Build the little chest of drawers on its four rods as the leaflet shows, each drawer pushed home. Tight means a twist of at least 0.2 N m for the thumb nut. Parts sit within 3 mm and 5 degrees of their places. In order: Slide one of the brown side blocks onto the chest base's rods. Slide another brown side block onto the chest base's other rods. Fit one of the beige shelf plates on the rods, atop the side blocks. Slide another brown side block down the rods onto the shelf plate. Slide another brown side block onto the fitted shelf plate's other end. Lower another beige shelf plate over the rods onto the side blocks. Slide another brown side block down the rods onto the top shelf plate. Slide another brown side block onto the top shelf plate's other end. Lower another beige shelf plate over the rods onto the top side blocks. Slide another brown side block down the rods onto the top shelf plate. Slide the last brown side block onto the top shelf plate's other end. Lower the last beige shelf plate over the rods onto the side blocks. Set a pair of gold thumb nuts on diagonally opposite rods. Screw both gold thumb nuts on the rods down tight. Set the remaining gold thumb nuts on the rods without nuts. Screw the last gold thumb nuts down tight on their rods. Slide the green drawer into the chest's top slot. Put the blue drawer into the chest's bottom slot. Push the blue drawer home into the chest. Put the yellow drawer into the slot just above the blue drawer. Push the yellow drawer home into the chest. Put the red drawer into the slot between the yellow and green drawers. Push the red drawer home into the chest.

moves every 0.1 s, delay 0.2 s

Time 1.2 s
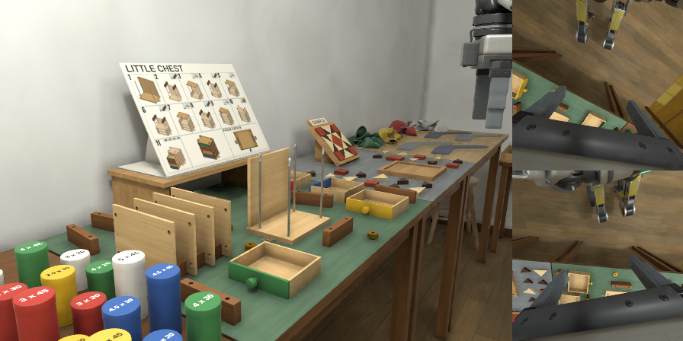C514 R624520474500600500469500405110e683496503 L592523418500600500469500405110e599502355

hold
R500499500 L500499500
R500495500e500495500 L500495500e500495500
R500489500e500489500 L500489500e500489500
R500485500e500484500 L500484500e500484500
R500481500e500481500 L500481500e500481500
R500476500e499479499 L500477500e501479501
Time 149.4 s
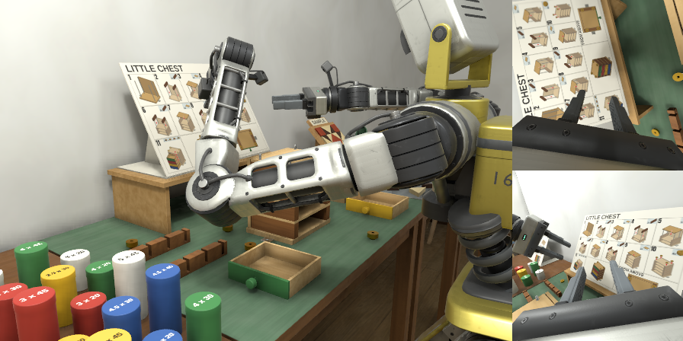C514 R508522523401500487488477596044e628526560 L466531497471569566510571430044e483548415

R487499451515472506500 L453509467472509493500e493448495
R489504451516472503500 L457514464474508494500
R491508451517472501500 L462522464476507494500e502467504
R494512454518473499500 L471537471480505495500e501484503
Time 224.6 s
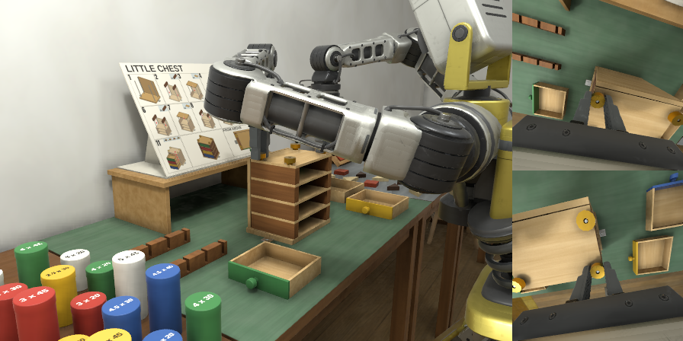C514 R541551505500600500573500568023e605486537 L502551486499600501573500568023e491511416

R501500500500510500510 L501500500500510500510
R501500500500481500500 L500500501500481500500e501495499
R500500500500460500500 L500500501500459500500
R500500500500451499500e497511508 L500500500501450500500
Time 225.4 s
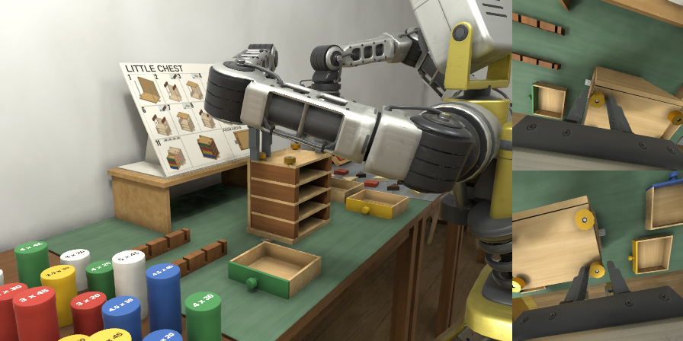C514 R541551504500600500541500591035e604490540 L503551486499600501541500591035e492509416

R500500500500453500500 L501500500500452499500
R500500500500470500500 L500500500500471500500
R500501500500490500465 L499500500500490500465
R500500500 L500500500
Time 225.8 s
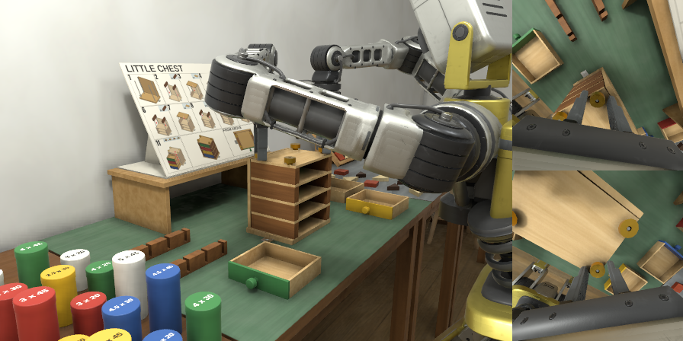C514 R541551505500600500471500596035e603494542 L503551486500600500471500596035e492508416

R500500500500500500500
hold
R500500500500503500500 L500500500500503500500
R500500500500517500500 L500500500500517500500e501497499
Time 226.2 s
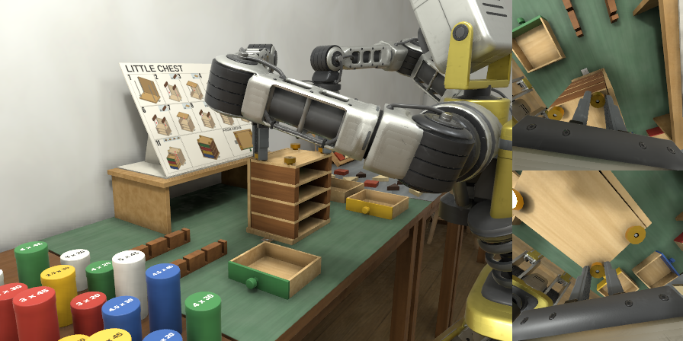C514 R541551505500600500467500594025e603495542 L502551486500600500467500594025e492508416

R500500500500532500500 L500500500500533500500
R500500500500540500500 L500500500500539500500
R500500500500538500500e503489494 L500500500500537500500
R500500500500523500500 L500500500500524500500
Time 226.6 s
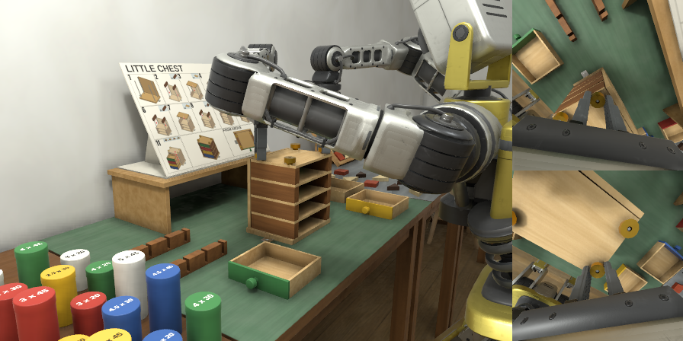C514 R541551505500600500499500600024e604492541 L502551486500600500499500600024e492509416

hold
hold
hold
R500500501500523500500 L500500500500523500500
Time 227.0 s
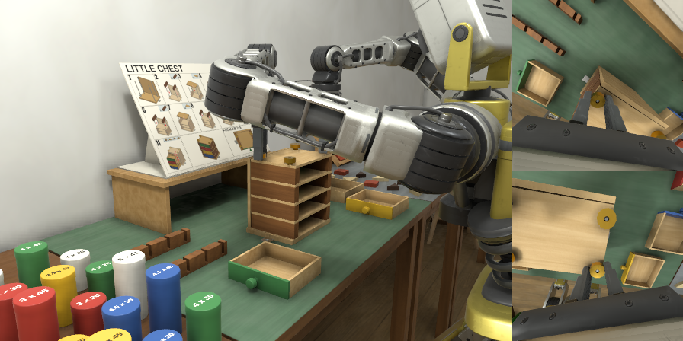C514 R541551504500600500526500597024e604490540 L502551486500600500526500597024e492509416

R500500501500545500500 L500500500500545500500e499503501
R500500501500552500500 L500500500500552500500
R500500501500549500500 L500500500500549500500
R501500500500531499500 L500500501500530500500
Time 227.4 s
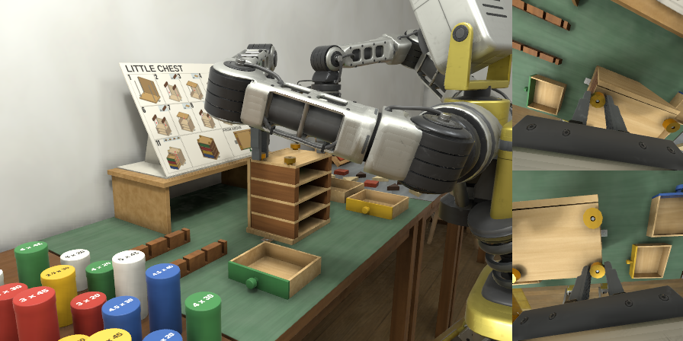C514 R541551504500600500563500577025e605487538 L502551486500600500564500577025e491511416

R501500500500512499500 L500500500500511500500
hold
hold
R500500501500501500520 L501500500500501500520
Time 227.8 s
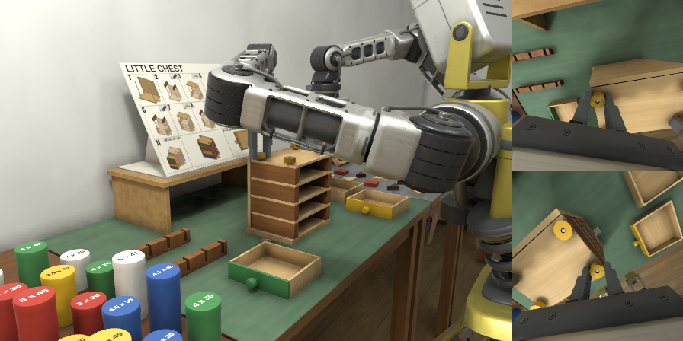C514 R541551504500600500587500550024e605486537 L502551486500600500587500550024e491512417

hold
hold
hold
R500499500 L499499500
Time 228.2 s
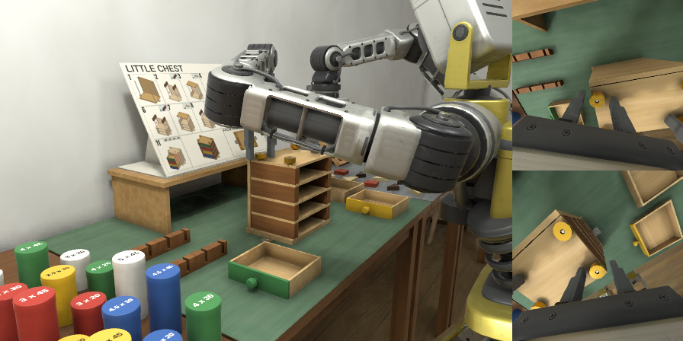C514 R541551505500600500587500549044e605486537 L503551486500600500587500549044e491512417

R501494500 L499495500
R502489502 L499488498
R506483510 L497480489500498500500e500488491
R512479520 L494476479500495500482e499483480
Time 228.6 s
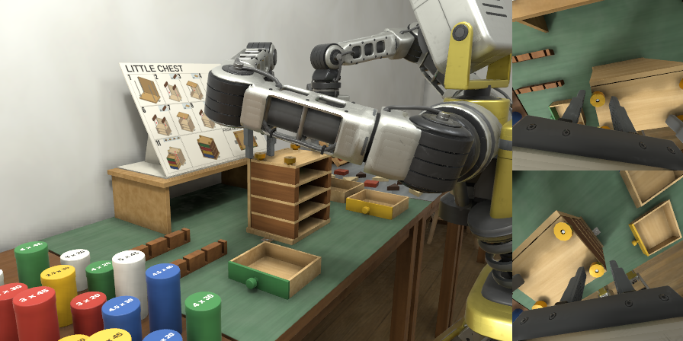C514 R542548506500600500587500549044e606485537 L502547485500600500587500549044e492511416

R519479532e530500507 L490486469500492500500e495489469
R525482542 L488501461500491500500
R528483546 L486520458500490500500
R529484548 L486534458499490500500
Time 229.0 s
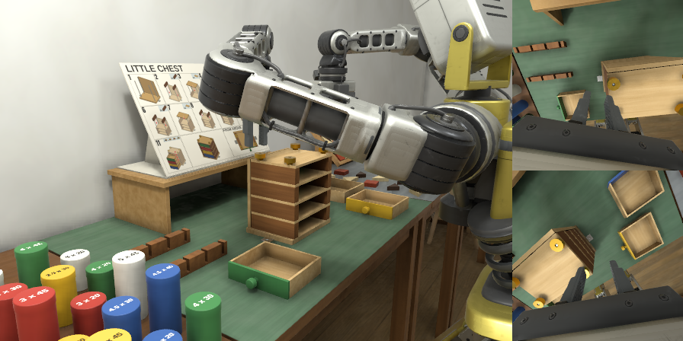C514 R549540519500600499587501549044e618486540 L499543473500600501582500558026e489507403

R529484548 L487540458499491500500
R528484547 L487541459500491500500e498520454
R527484546 L487541459500490499500
R526485543e519506501 L487540459500491499500
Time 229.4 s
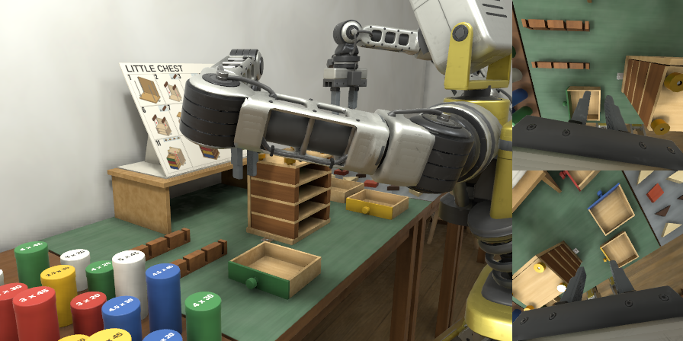C514 R561533540499600499587501549044e632491545 L493560454499600501572500569026e487517383

R520489532 L488539461499491500500
R512493520 L489536464499492500500
R505497511 L492527473500494500500
L495517482500496500500
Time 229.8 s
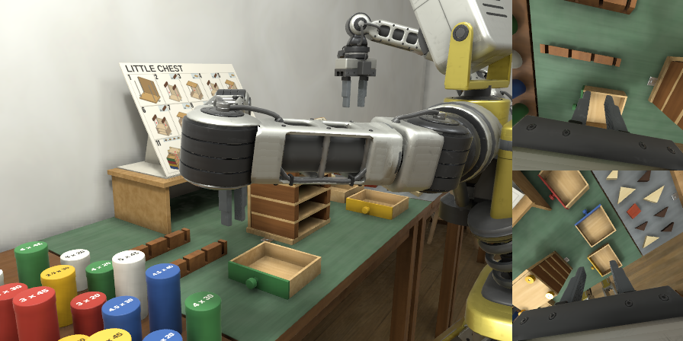C514 R570527554500600499587501549044e638494545 L487578435500600500561500579026e491525365

L497508492
hold
L500500500
hold
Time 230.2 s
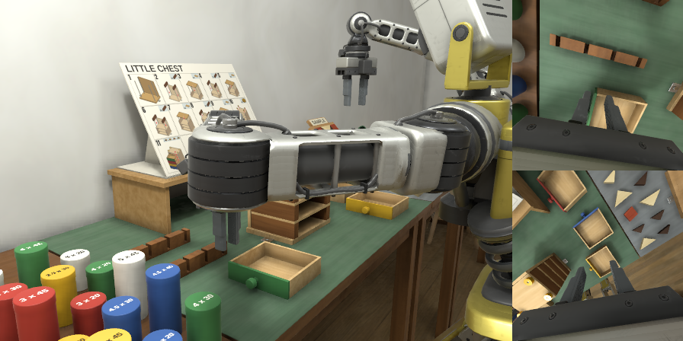C514 R570527555500600499587500549044e638494545 L486581432500600500559500581026e493527360

B499500500
B491500500
B476500500
B461500501
B454500501
